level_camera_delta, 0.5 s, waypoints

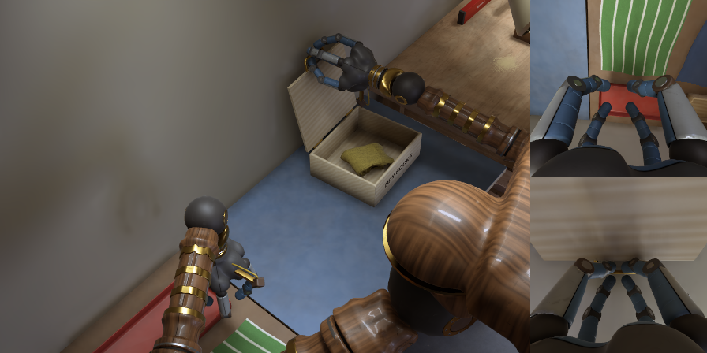R 61 1133 1461, -78 4 62, -46 -71 -54, 21, tips 0 -20 180, 20 0 179, 0 21 179, -21 0 179. L -180 1272 796, 0 100 0, 18 0 -98, 48, tips 0 34 179, 34 0 179, 0 -34 179, -33 0 179. Base. Camera 1471, -5 74 67, 100 7 0

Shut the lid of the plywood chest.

R498500503500500500489t500501499i501500500m500489500r510500500 L500500500500500500500t500500500i499500500m500501500r500500500 B500500500
